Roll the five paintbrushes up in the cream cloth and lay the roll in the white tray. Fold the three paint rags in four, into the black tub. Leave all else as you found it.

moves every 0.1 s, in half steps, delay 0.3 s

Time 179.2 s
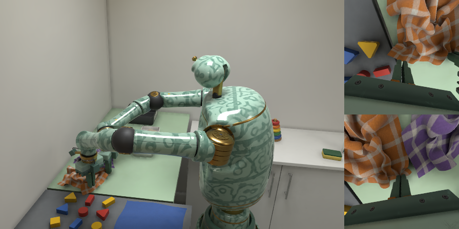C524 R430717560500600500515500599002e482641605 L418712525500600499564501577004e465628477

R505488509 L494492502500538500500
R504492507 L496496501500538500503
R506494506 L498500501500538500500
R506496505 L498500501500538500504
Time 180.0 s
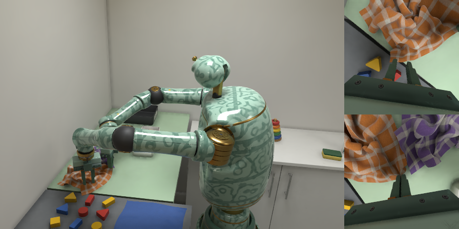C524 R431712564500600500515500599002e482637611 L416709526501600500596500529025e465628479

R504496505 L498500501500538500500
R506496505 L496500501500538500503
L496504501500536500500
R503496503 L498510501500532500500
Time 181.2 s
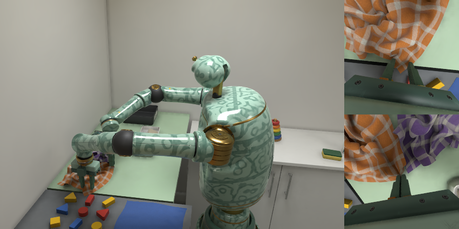C524 R433711566501600500515500599002e482636614 L414716527500600500597500476034e464633481

hold
hold
hold
L500502500
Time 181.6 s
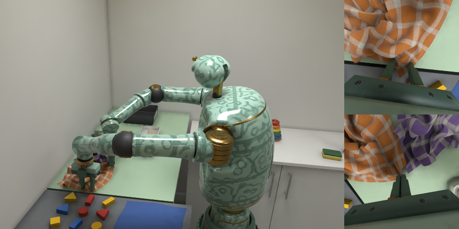C524 R433711566501600500515500599002e482636614 L414718527500600500597500476034e464634481

L500504500
hold
hold
L502504499
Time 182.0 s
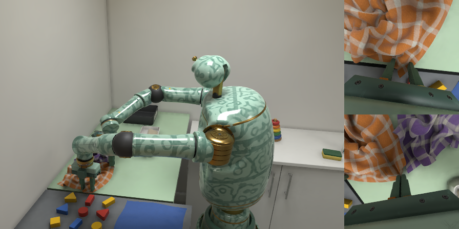C524 R433711566501600500515500599002e482636614 L414718527500600500597500476034e464635481

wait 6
L502500499
L502494499499500498500
R501498502501500502500 L502486499
L502478499
L504470499
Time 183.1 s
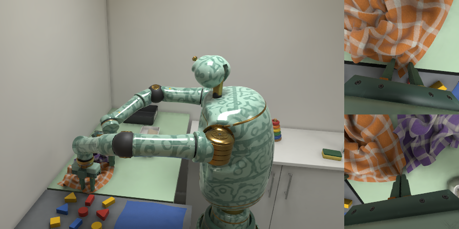C524 R433711566501600500515500599002e482636614 L414718527500600500597500476034e464634481

L504466499
R504500499 L504468499500496500500
R506500500500502500500 L504476501499488498500
R509500503500504500500 L506484500499478498500
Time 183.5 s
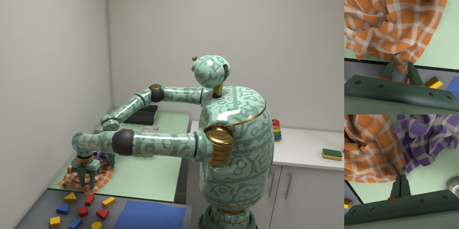C524 R433711566500600501515500599002e482636614 L414714527500600500597500476034e464632481

R513500507500506500500 L509492501500470500500
R517500507500508500500 L509496501500464500500
R519500507500508500500 L509496501500462500500
R516502505500508500500 L509496501500464500500
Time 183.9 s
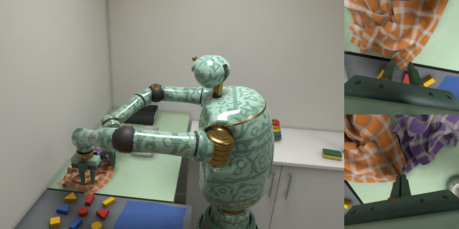C524 R434711567500600501517499599002e482635615 L415709527501600500599499487034e464629480

R516502505500508500500 L509498501500464500500
R516502505500508500500 L509498501500464500500
R516500505500506500500 L509498501500464500500
R516500505500506500500 L509496501500464500500
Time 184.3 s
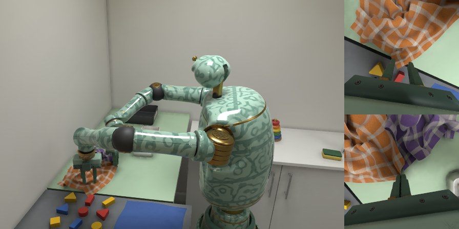C524 R437712568500600501523500597002e483635619 L417709527501600500599499517034e465628478

R517500507500508500500 L511498501500464500500
R517502507500508500500 L511498501500464500500
R516502505499508498500 L509498501500464500500
R516502505499508498500 L509498501500464500500
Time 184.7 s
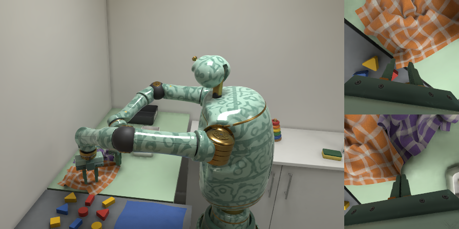C524 R440712569499600501527500596002e483635622 L418709527501600500592499540034e465627477

R516500505500508500500 L509498501500464500500
R519500507500506500500 L509498501500464500500
R517500507500506500500 L509498501500464500500
R514502506500506500500 L509498501500470500500
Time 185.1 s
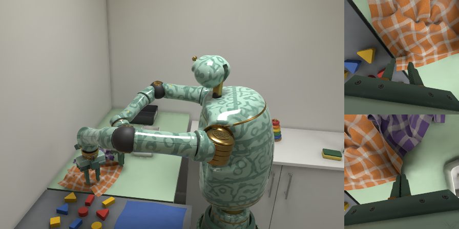C524 R443713570500600500533500594002e484635625 L420708527501600500578499562034e465627476

R511500503500506500500 L507496502500474500500
R509500503 L504498501500480500500
R507500502500504500500 L504498501500486500500
R504500501
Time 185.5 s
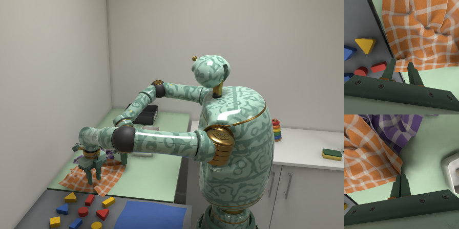C524 R447713572500600500537500593002e485634628 L422708528501600500561499579034e465626475

L502498499500498500500
hold
hold
R503498501500498500500 L504498501500498500500
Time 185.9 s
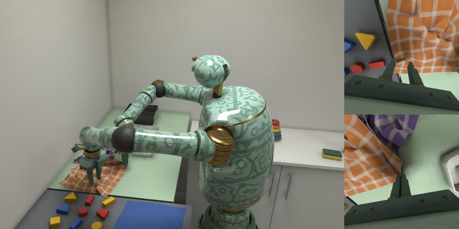C524 R448713572500600500539500592002e485634628 L422708528501600500554499584034e465626475

R504500505 L511500501500496500500
R504500507500496500500 L517500501500492500500
R505500509500494500500 L521500502500488500500
R507500510500494500500 L526500502500486500500
R508500512500492500500 L532502502500484500500
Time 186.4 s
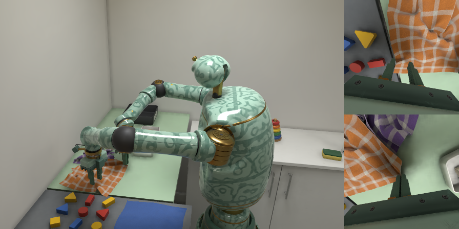C524 R448713573500600500538500593002e485634629 L423708528501600500552499585034e465626475

R509500514500492500500 L535502504500484500500
R509500514500492500500 L535502504500484500500
R509502514500492500500 L535502504500482500500e503488495
R507502515500492500500 L532502502500482500500
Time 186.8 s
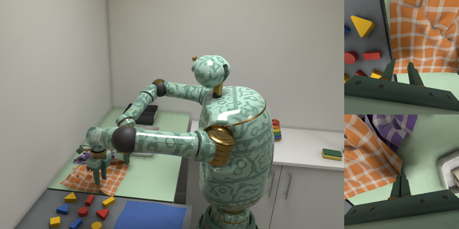C524 R449713575500600500532500595002e486634632 L430709529500600500541499591034e466624472

R508502512500494500500 L528502502500486500500
R507500508500494500500 L523500501500488500500
R504500507500496500500 L519500500498490501500
R504500505500496500500 L515500502500494500500
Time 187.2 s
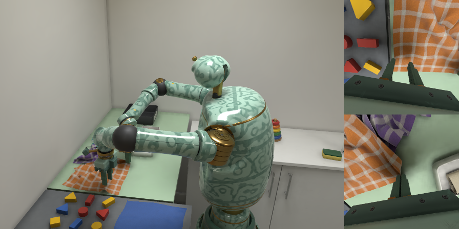C524 R451714578500600500527500596002e487634635 L436709529500600500530500595034e467622470

R503500503 L509500501500496500500
hold
hold
hold
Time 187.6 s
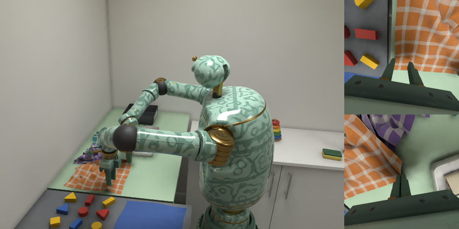C524 R452714579500600500524500597002e488634636 L439710529500600500525500597034e467622470

L504500501500498500500
L510502499500496500500
L516504499500492500500
L523506499500488500500
L529510499500484500500
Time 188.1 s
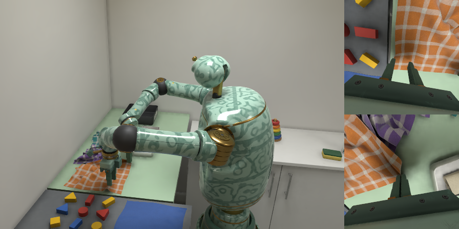C524 R451714579500600500524500597002e488634636 L440710530500600500523500597034e467622470

L533512498500482500500
L533514498497482499500
L529516497497484499500
L520520498
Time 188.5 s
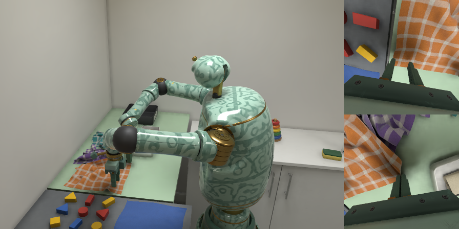C524 R451714579500600500524500597002e488634636 L446712529500600500512500599034e467622468

L512520498
L506516500
L504512501
hold
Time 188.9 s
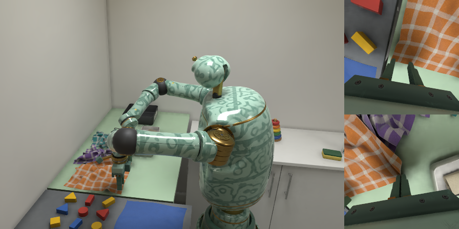C524 R452714579500600500524500597002e488634636 L450715529500600499505501600034e467624468

L502502499
hold
hold
L502500499
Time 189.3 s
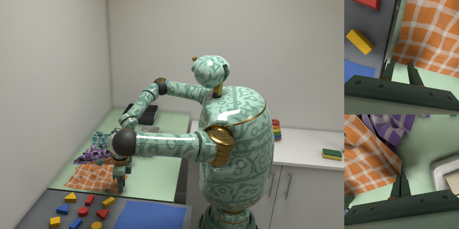C524 R451714579500600500524500597002e488634636 L450718529500600499506501600034e467626468

L502502499
L500504500
L500504500
L500504500
L502504499
hold
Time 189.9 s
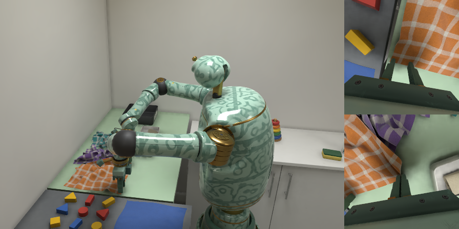C524 R451714579500600500524500597002e488634636 L450719529500600499506501600034e466626468

hold
L502504499
hold
L502504499500500500500
R500498500
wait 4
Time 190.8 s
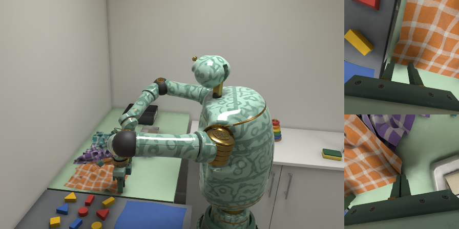C524 R452714579500600500524500597002e488634636 L450719529500600499505501600034e466626468

L502504499502500499500
L500504500504500499500
hold
L503506501500500500495
L501504504
L501504504500500500490
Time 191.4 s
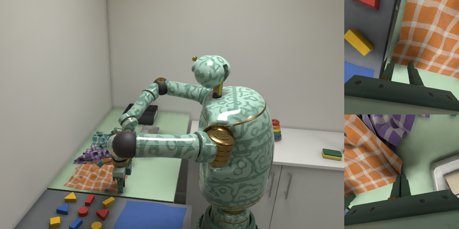C524 R452714579500600500524500597002e488634636 L450719529500600501505499600034e467627467

L501504504
L502504506502500499495
L502506506
L502504506500500500494
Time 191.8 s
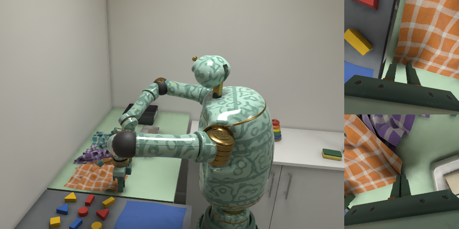C524 R451714579500600500524500597002e488634636 L450719529500600500505500600025e466627468

L502504506
L502506506500500500496
L501504504
L501504504502500499496
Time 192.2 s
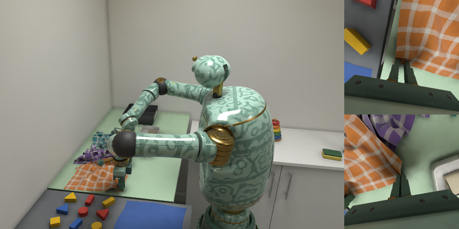C524 R452714579500600500524500597002e488634636 L450719531500600501505499600014e466627469

L500506506
L500504506500500500495
hold
L501504504
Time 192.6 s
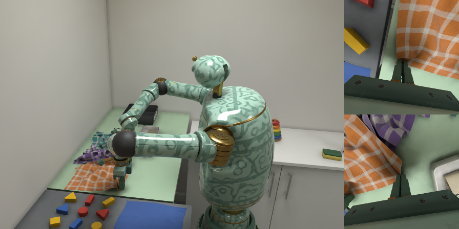C524 R451714579500600500524500597002e488634636 L450719531500600501505499600004e466627469

hold
hold
hold
hold
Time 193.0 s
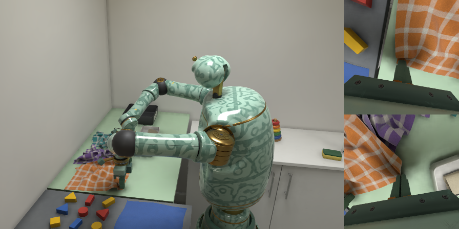C524 R452714579500600500524500597002e488634636 L450719532500600501505499600000e466627470

L502506499
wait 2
L500506500499500498511
hold
L501506497502500499521
L503506495
L502506493500500500511
L501506491
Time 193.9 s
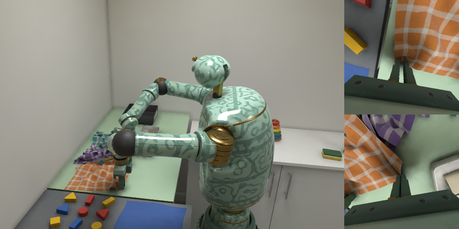C524 R452714579500600500524500597002e488634636 L450719533500600501505499600011e466627471

L500506494499500498512
L500506494
L500506494
L500508494500500500500
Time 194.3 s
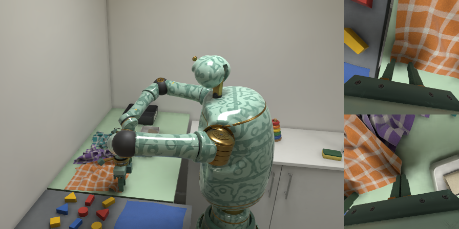C524 R452714579500600500524500597002e488634636 L450719532500600501505499600033e466627470

hold
L501506496
hold
L501506497500500500500
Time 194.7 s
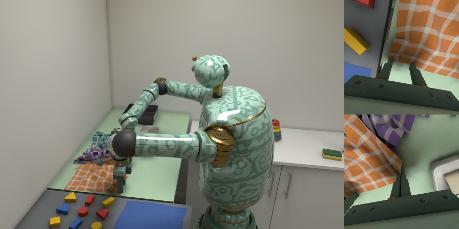C524 R452714579500600500524500597002e488634636 L450719531500600501505499600045e466627469

hold
L501508497
hold
hold
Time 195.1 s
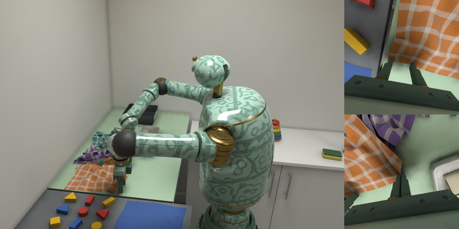C524 R452714579500600500524500597002e488634636 L450719531500600500505500600045e466627469

hold
L501506497500500500494
L502506499
L501508502499500498495
L501508504
L501506504502500499495
L501506504
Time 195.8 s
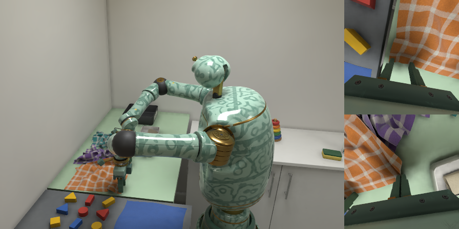C524 R452714579500600500524500597002e488634636 L450719531499600500505500600034e466627469

L501508504500500500494
hold
L501506504500500500495
L501506504
